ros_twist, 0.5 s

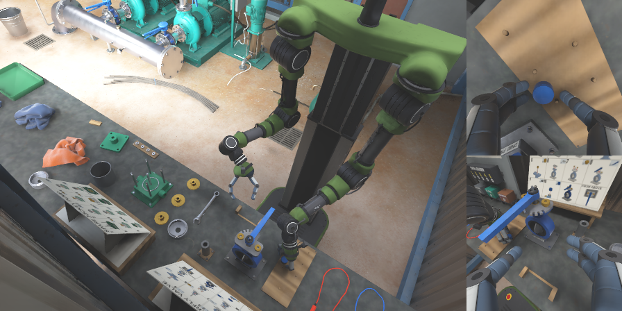R 448 -138 1046, 65 50 -57, 60 -80 0, 69, tips 0 -44 145, 12 43 146, -12 43 147. L 486 144 830, 0 0 -100, 61 79 0, 48, tips 0 33 145, 12 -32 146, -12 -32 146. Base. Camera 1039 209 2207, -51 -35 -79, -61 79 3

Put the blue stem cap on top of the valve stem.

right_twist: {linear: {x: 0.000, y: 0.000, z: 0.000}, angular: {x: 0.00, y: 0.00, z: 0.00}}
right_gripper: {position: 0.070}
right_thumb: {thumb_x: 0.000, thumb_y: 0.000, thumb_z: 0.000}
right_index: {index_x: 0.000, index_y: 0.000, index_z: 0.000}
right_middle: {middle_x: 0.000, middle_y: 0.000, middle_z: 0.000}
left_twist: {linear: {x: 0.001, y: 0.001, z: -0.003}, angular: {x: 0.00, y: 0.00, z: 0.00}}
left_gripper: {position: 0.035}
left_thumb: {thumb_x: 0.000, thumb_y: -0.014, thumb_z: 0.000}
left_index: {index_x: 0.000, index_y: 0.015, index_z: 0.000}
left_middle: {middle_x: 0.000, middle_y: 0.013, middle_z: 0.001}
cmd_vel: {linear: {x: 0.000, y: 0.000}, angular: {z: 0.000}}
